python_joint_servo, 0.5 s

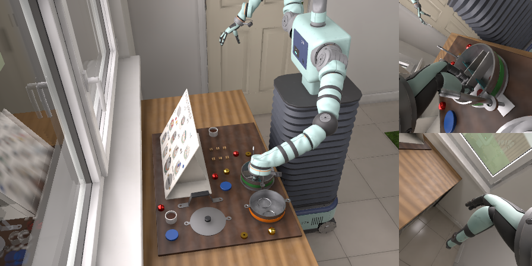R joints 17 138 -44 136 71 -13 63, 333 -416 1059, 0 0 -100, 100 0 0, 81, tips 13 -10 103, 18 89 104, 3 90 105. L joints 29 65 -34 57 147 -99 -86, 413 464 847, 9 -7 -99, 9 99 -6, 0, tips 14 -34 105, 21 -45 106, 6 -44 106. Torso joints 303. Base. Camera 742 1561 1954, -8 -79 -61, -99 14 -4
right.servo_j([0.300, 2.416, -0.764, 2.368, 1.244, -0.224, 1.093])
right.gripper.move(0.081)
right.move_thumb(0.013, -0.010, 0.103)
right.move_index(0.018, 0.089, 0.104)
right.move_middle(0.003, 0.090, 0.105)
left.servo_j([0.507, 1.143, -0.592, 1.002, 2.567, -1.722, -1.502])
left.gripper.move(0.000)
left.move_thumb(0.014, -0.034, 0.105)
left.move_index(0.021, -0.045, 0.106)
left.move_middle(0.006, -0.044, 0.106)
torso.move(0.303)
base.move(0.000, 0.000, 0.000)

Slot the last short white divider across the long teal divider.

left.servo_j([0.509, 1.135, -0.594, 0.991, 2.562, -1.722, -1.508])
left.move_thumb(0.015, -0.040, 0.103)
left.move_index(0.020, -0.043, 0.105)
left.move_middle(0.006, -0.041, 0.104)
